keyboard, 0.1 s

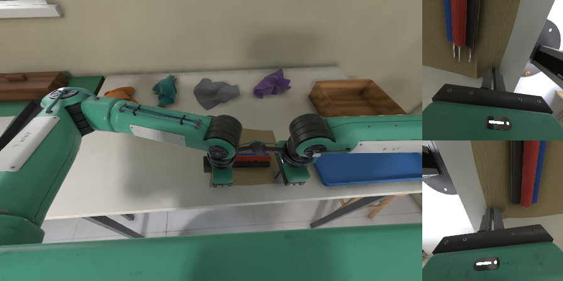R 206 498 231, -1 100 0, -6 0 100, 6. L 24 498 227, 0 100 0, 6 0 -100, 6. Head -3 53. Camera 511, 0 80 60, 100 0 0

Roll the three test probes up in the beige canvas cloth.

L> z7
